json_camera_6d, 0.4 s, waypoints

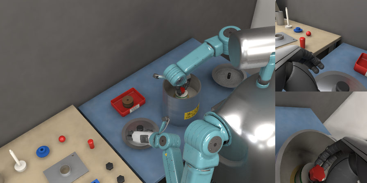R 201 -10 1487, 5 66 75, 56 -64 52, 30, tips 8 23 124, 23 68 125, 5 69 125. L 12 182 1441, -2 -5 100, 99 -11 2, 65, tips 15 -7 124, 21 -86 125, 4 -86 125. Base. Camera 1283, -6 -67 -74
{"right": {"position": [0.201, -0.010, 1.487], "rotation": [-0.825, -0.393, 0.407, 0.563, -0.640, 0.523], "gripper": 0.030, "thumb": [0.008, 0.023, 0.124], "index": [0.023, 0.068, 0.125], "middle": [0.005, 0.069, 0.125]}, "left": {"position": [0.012, 0.182, 1.441], "rotation": [-0.112, -0.992, -0.050, 0.993, -0.114, 0.019], "gripper": 0.065, "thumb": [0.015, -0.007, 0.124], "index": [0.021, -0.086, 0.125], "middle": [0.004, -0.086, 0.125]}, "base": [0.000, 0.000, 0.000]}

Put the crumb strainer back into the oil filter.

{"right": {"position": [0.202, -0.009, 1.488], "rotation": [-0.963, 0.228, -0.144, -0.265, -0.705, 0.658], "gripper": 0.037, "thumb": [0.014, 0.020, 0.124], "index": [0.022, 0.073, 0.125], "middle": [0.005, 0.073, 0.125]}, "left": {"position": [0.012, 0.182, 1.440], "rotation": [-0.112, -0.992, -0.050, 0.993, -0.113, 0.019], "gripper": 0.064, "thumb": [0.015, -0.006, 0.124], "index": [0.021, -0.086, 0.125], "middle": [0.004, -0.087, 0.125]}, "base": [0.000, 0.000, 0.000]}
